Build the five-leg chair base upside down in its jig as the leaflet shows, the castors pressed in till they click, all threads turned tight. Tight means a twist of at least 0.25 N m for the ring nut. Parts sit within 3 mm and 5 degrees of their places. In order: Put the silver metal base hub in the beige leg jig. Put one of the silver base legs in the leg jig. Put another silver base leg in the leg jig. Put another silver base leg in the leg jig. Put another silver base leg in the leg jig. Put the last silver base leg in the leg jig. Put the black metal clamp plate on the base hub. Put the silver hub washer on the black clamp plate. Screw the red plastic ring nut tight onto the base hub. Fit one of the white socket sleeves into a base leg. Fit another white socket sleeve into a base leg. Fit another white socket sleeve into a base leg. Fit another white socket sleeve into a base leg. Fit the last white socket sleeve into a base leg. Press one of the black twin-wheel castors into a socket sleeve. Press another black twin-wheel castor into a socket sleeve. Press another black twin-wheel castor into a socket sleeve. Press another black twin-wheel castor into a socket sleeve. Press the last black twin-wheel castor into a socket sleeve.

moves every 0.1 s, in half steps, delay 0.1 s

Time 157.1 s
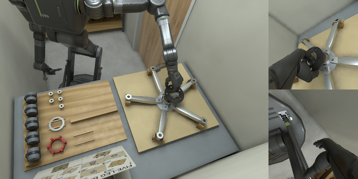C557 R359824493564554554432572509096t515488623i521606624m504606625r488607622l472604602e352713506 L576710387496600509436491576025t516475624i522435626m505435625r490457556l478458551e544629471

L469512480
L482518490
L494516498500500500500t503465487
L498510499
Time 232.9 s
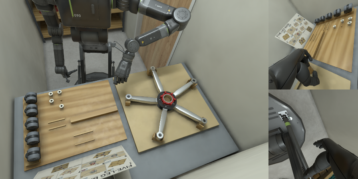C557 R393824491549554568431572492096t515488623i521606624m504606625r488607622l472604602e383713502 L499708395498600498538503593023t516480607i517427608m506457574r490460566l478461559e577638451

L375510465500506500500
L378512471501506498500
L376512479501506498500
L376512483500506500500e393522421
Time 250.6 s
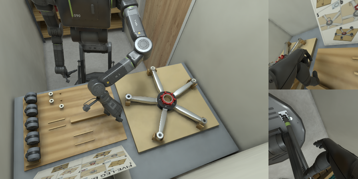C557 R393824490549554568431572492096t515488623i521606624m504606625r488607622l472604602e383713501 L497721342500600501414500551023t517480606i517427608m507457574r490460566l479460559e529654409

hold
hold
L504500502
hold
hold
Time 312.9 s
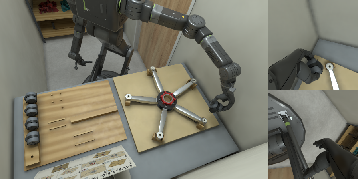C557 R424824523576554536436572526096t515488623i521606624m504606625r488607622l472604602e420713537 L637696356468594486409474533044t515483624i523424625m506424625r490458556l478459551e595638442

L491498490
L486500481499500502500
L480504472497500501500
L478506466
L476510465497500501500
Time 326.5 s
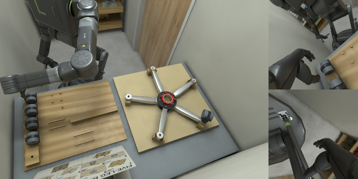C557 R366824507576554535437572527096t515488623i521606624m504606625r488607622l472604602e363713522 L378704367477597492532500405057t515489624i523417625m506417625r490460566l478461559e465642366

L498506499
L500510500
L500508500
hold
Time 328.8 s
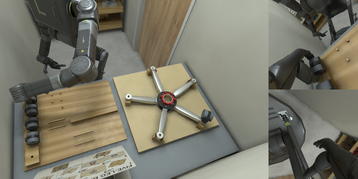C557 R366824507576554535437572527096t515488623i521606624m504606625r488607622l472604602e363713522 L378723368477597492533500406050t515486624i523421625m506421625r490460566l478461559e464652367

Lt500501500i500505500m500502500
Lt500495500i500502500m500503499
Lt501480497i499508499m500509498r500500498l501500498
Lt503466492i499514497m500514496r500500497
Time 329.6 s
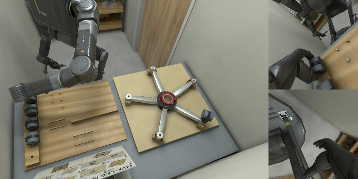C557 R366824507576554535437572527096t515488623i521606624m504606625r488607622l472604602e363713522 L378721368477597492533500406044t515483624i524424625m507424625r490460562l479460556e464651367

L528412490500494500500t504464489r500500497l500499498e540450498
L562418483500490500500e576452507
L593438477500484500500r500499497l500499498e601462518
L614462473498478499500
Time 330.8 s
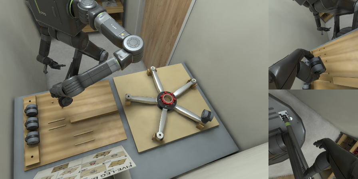C557 R366824507576554535436572527096t515488623i521606624m504606625r488607622l472604602e363713522 L437697353486597479573496432044t515483624i523424625m506424625r490457556l478458551e517636391

L616492470498452495500
L614492469498450495500
L617492468500448496500
L615494467500446496500
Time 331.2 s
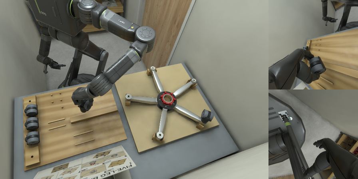C557 R366824507576554535436572527096t515488623i521606624m504606625r488607622l472604602e363713522 L463696347497597475592493462044t515483624i523424625m506424625r490457556l478458551e529636408

L615494465499442493500
L613494466499442493500e521500546
L612494468501440494500e518502543
L605496469501440494500e514504532
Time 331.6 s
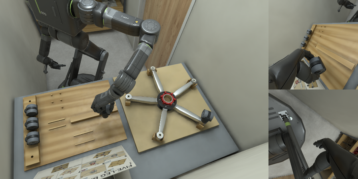C557 R366824507576554535436572527096t515488623i521606624m504606625r488607622l472604602e363713522 L490695340511597476599490502044t515483624i523424625m506424625r490457556l478458551e535635419

L603496469501440494500
L599498469502440494500
L596498470502440494500
L592496470503440493500t502464489m500518495
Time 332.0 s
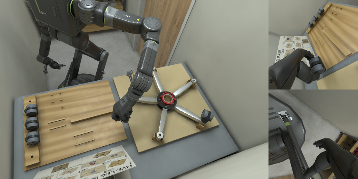C557 R366824507576554535436572527096t515488623i521606624m504606625r488607622l472604602e363713521 L513695334523596486588486546044t515483624i523424625m506424625r490457556l478458551e536635424

L591496472503440493500
L584498471502440494500
L584500471504440495500
L584500471504440495500
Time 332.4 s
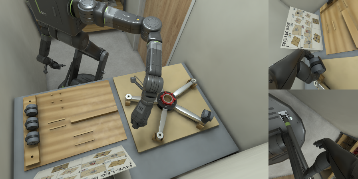C557 R366824507576554535436572527096t515488623i521606624m504606625r488607622l472604602e363713521 L534694329529596500559482579044t515483624i524424625m507424625r490457556l478458551e536634422

L582500472504440495500
L581500474505440498500
L579500473505442498500
L572502475505446498500
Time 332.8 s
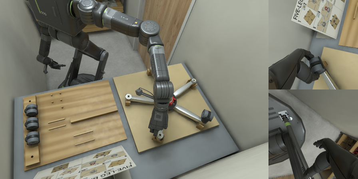C557 R366824507576554535436572527096t515488623i521606624m504606625r488607622l472604602e363713521 L553695324527595517518478596044t515483624i524424625m507424625r490457556l478458551e532635414

L560504478505452498500
L544502484503462497500
L529500489503476499500
L511498494501488498500
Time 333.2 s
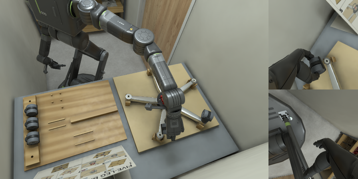C557 R366824507576554535436572527096t515488623i521606624m504606625r488607622l472604602e363713521 L568696321518594529481474595044t515483624i524424625m507424625r490457556l478458551e524637399

L499498497
hold
hold
hold
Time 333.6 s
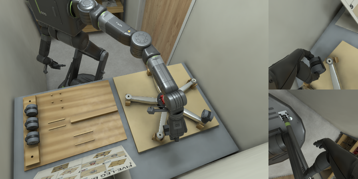C557 R366824507576554535436572527096t515488623i521606624m504606625r488607622l472604602e363713521 L569696320518594530478474594044t515483624i524424625m507424625r490457556l478458551e523637398

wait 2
L494496499
hold
L494496499
hold
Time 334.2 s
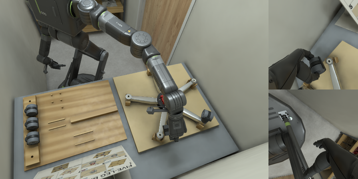C557 R366824507576554535436572527096t515488623i521606624m504606625r488607622l472604602e363713521 L568696320518594530478474594044t515483624i524424625m507424625r490457556l478458551e523637398

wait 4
Lt504464488
hold
L494498499
L486498496
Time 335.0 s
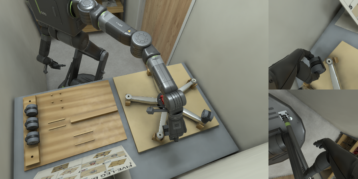C557 R366824507576554535436572527096t515488623i521606624m504606625r488607622l472604602e363713521 L568696320518594530478474594044t515482624i524424626m507424626r490457556l478458551e523637398

L476500494
L465504489
L460508487501500498500
L458510486
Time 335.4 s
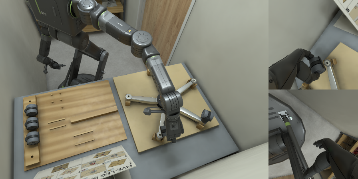C557 R366824507576554535436572527096t515488623i521606624m504606625r488607622l472604602e363713521 L563697318518594530478474594044t515482624i524424626m507424626r490457556l478458551e524637399

L464514488
L479518493
L492520499
L497516501
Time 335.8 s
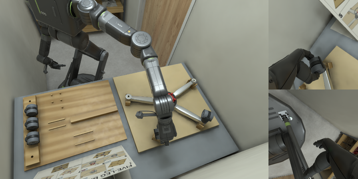C557 R366824507576554535436572527096t515488623i521606624m504606625r488607622l472604602e363713521 L558701316519594530478474594044t515482624i524424626m507424626r490457556l478458551e523638398

L498510499
L498504495
L498500490
L498498490
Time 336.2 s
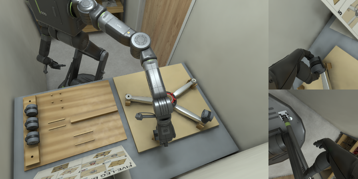C557 R366824507576554535436572527096t515488623i521606624m504606625r488607622l472604602e363713521 L558704316519594530478474594044t515482624i524424626m507424626r490457556l478458551e522639397

L499498493496500498500
L498496506483500495500
L496496518470500494500
L493498525466500494500
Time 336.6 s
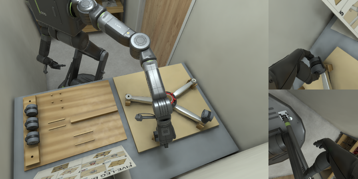C557 R366824507576554535436572527096t515488623i521606624m504606625r488607622l472604602e363713521 L558704316521595523477482596044t515483624i524425626m507424626r490457556l478458551e527637405

L491502525467500495500
L491508516
L493510506
L494506499500500500500
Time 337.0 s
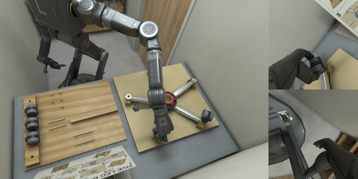C557 R366824507576554535436572527096t515488623i521606624m504606625r488607622l472604602e363713521 L558705319524597506477500597044t515483624i524424626m507424626r490457556l478458551e532634414

hold
hold
hold
hold
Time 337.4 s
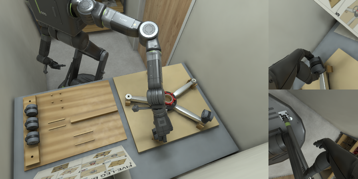C557 R366824507576554535436572527096t515488623i521606624m504606625r488607622l472604602e363713521 L557706319524597506477500597044t515483624i524424626m507424626r490457556l478458551e532634414

L498504499
L498510499t505455483i498524494m499523492
L500516500t505452481i498525493m499524491
L506520502
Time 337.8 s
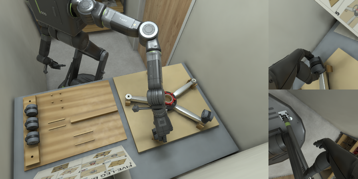C557 R366824507576554535436572527096t515488623i521606624m504606625r488607622l472604602e363713521 L557707319524597505477500597043t515483624i524424626m507424626r490457556l478458551e532635414

L507524503t506452480
L510532502
L512536503
L512538503
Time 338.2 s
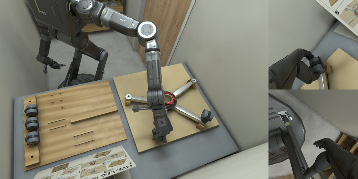C557 R365824507577554535437573527096t515488623i521606624m504606625r488607622l472604602e363713521 L557708319524597504477502597043t515483624i524425625m507425625r490457556l478458551e532635412

L512538503
L511534505
L506518502
L499504502
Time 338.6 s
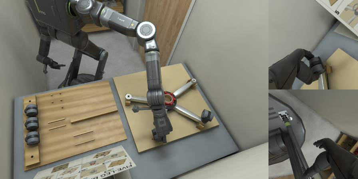C557 R365824507577554535437573527096t515488623i521606624m504606625r488607622l472604602e363713521 L557708319524597504477502597043t515483624i524425625m507425625r490457556l478458551e531635412

L499500502
hold
hold
hold
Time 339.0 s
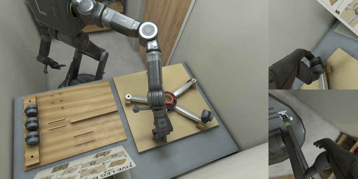C557 R366824507576554535436572527096t515488623i521606624m504606625r488607622l472604602e363713521 L558708319523597505477500597043t515483624i524425625m507425625r490457556l478458551e532635413

L497496501
L497490501
hold
L497490501
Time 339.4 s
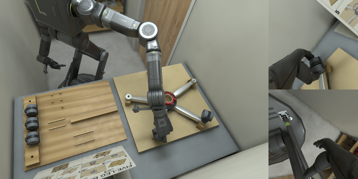C557 R366824507576554535436572527096t515488623i521606624m504606625r488607622l472604602e363713521 L558708319524597506477500597043t515483624i524425625m507425625r490457556l478458551e532635413

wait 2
Lt503462489i497519496m499519494
Lt501486498i499506499m499507498
Lt500501500i500499500m500499500
Lt500501500
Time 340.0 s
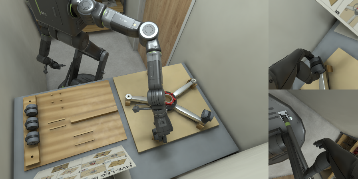C557 R366824507576554535436572527096t515488623i521606624m504606625r488607622l472604602e363713522 L558708319524597506477500597046t516485624i524424626m507423626r490457556l478458551e532634414

Lt500501500i500499500m500499500
Lt500501500i500498500m500498500
Lt500505499i500495499m500495499r500501501l500501501
Lt500506500i499493500m499493500r500501502
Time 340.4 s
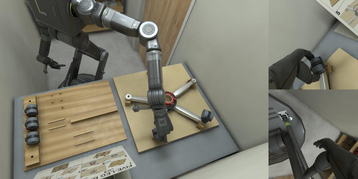C557 R366824507576554535436572527096t515488623i521606624m504606625r488607622l472604602e363713521 L558707319524597506477500597050t516486624i525421626m507421626r490457556l478458551e532634414

Lt499503500i499496500m499496500r500502506l501502505
Lt499500500i499500500m499500500r500501504l501501504
L496496498i500502500m500502500r500501507l501502504
L496478500t500498500l501501503
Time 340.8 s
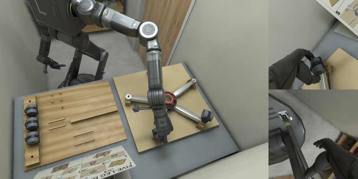C557 R366824507576554535436572527096t515488623i521606624m504606625r488607622l472604602e363713521 L558707319524597506477500597058t515490624i524417625m506417625r490459562l478461556e532634414

L494456499r500501503
L477434499r500500502l500500502
L449428497499500502500r500500501
L415444496
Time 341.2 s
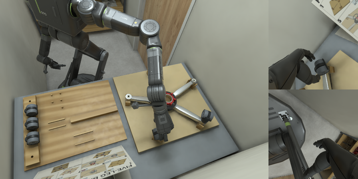C557 R366824507576554535436572527096t515488623i521606624m504606625r488607622l472604602e363713521 L555697319524597505477500597056t515489624i524418625m506417625r490460566l479462558e533633416

L385470494500500504500l500499501
L370488493500498504500
L370496493499498506500
L368500493499498506500
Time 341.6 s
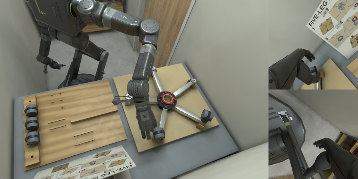C557 R366824507576554535436572527096t515488623i521606624m504606625r488607622l472604602e363713521 L531691318521598505476500597056t515489624i524418625m507417625r490460566l478461559e533633416

L372500494499498506500
L370502493499498508500
L372502494499498508500
L372504494499498508500
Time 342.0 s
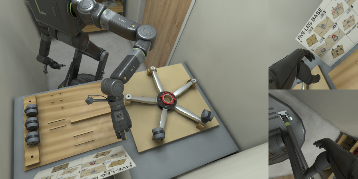C557 R366824507576554535436572527096t515488623i521606624m504606625r488607622l472604602e363713521 L503691316515599504475500597056t515489624i524418625m507417625r490460566l478461560e529635408

L370504493498500510500
L371506492497498512500e460510446
L374506493497498512500
L372506492497498512500
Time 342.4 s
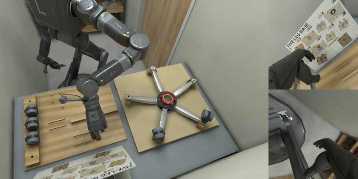C557 R366824507576554535436572527096t515488623i521606624m504606625r488607622l472604602e363713521 L476693315508600502473501596056t515489624i524418625m507417625r490460566l478461560e521639396

L373512495499498513500
L372512494497496512500
L372512494496496514500
L372512494496498514500e429520454
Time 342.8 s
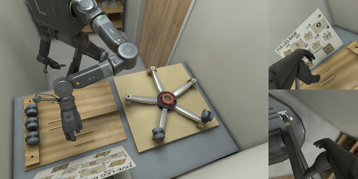C557 R366824507576554535436572527096t515488623i521606624m504606625r488607622l472604602e363713521 L445695313497600499471500596056t515489624i524418625m507417625r490460566l478461560e505644381

L373514495496498514500e423516456
L373516495495496515500e419518460
L373518495495496517500e417524466
L382518495494496515500e420524474
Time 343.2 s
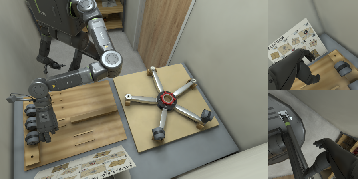C557 R366824507576554535436572527096t515488623i521606624m504606625r488607622l472604602e363713521 L418699312486599496469500595056t515489624i524418625m507417625r490460566l478461560e488648372

L392520497494496513500e424524480
L416516498495498511500
L440514498496498509500
L469510497
